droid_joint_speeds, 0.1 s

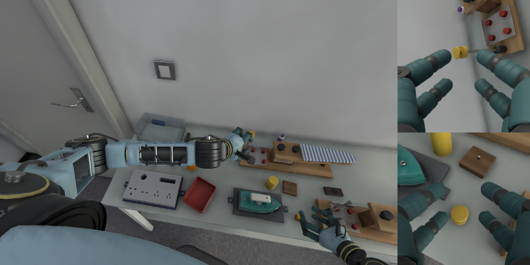R joints -22 44 -12 92 102 -22 10, 424 -284 874, 65 48 -59, 62 -78 6, 35, tips 18 -26 131, 19 26 131, -19 25 131, -19 -26 131. L joints 37 37 -70 115 5 -56 67, 512 19 1055, 74 -36 -57, -59 7 -80, 25, tips 19 21 131, 19 -21 131, -19 -21 131, -19 21 131. Torso joints 875. Base. Head 23 52. Camera 123 27 1568, 57 24 -79, 39 -92 0

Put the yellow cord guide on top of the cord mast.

[0.06, -0.05, -0.02, -0.11, 0.04, -0.06, -0.02, 0.68, 0.000, 0.000, 0.000, 0.000, 0.000, 0.000, 0.000, 0.000, 0.000, 0.000, 0.000, 0.000, 0.00, -0.01, 0.00, -0.01, 0.00, 0.00, 0.00, 0.77, 0.000, 0.000, 0.000, 0.000, 0.000, 0.000, 0.000, 0.000, 0.000, 0.000, 0.000, 0.000, 0.000, 0.000, 0.000, 0.00, 0.00, 0.00]
